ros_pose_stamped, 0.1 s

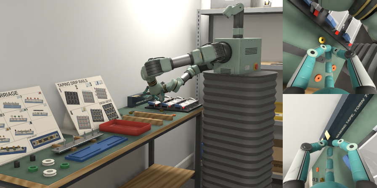R 654 144 78, 91 24 -34, -33 -8 -94, 16, tips 0 -16 147, 14 8 147, -14 8 147. L 453 202 73, 2 -60 -80, -11 -80 59, 1, tips 0 9 146, 11 2 147, -1 -5 145. Base. Camera -1115 2051 505, 68 -72 -16, -73 -69 0
right_pose: {position: {x: 0.6536, y: 0.1442, z: 0.0781}, orientation: {x: -0.647, y: 0.503, z: -0.349, w: 0.454}}
right_gripper: {position: 0.0159}
right_thumb: {thumb_x: 0.0000, thumb_y: -0.0156, thumb_z: 0.1465}
right_index: {index_x: 0.0137, index_y: 0.0083, index_z: 0.1467}
right_middle: {middle_x: -0.0140, middle_y: 0.0082, middle_z: 0.1466}
left_pose: {position: {x: 0.4534, y: 0.2022, z: 0.0726}, orientation: {x: 0.948, y: -0.050, z: 0.025, w: 0.314}}
left_gripper: {position: 0.0009}
left_thumb: {thumb_x: 0.0000, thumb_y: 0.0091, thumb_z: 0.1464}
left_index: {index_x: 0.0108, index_y: 0.0021, index_z: 0.1467}
left_middle: {middle_x: -0.0006, middle_y: -0.0052, middle_z: 0.1451}
base: {forward: 0.0000, left: 0.0000, turn_left: 0.000}

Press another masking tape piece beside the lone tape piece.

right_pose: {position: {x: 0.6650, y: 0.1468, z: 0.0760}, orientation: {x: -0.648, y: 0.502, z: -0.349, w: 0.454}}
right_gripper: {position: 0.0162}
right_thumb: {thumb_x: 0.0000, thumb_y: -0.0157, thumb_z: 0.1465}
right_index: {index_x: 0.0130, index_y: 0.0076, index_z: 0.1468}
right_middle: {middle_x: -0.0138, middle_y: 0.0082, middle_z: 0.1466}
left_pose: {position: {x: 0.4533, y: 0.2019, z: 0.0726}, orientation: {x: 0.948, y: -0.050, z: 0.025, w: 0.313}}
left_gripper: {position: 0.0000}
left_thumb: {thumb_x: 0.0000, thumb_y: 0.0057, thumb_z: 0.1451}
left_index: {index_x: 0.0058, index_y: 0.0042, index_z: 0.1446}
left_middle: {middle_x: -0.0004, middle_y: -0.0035, middle_z: 0.1441}
base: {forward: 0.0000, left: 0.0001, turn_left: 0.000}
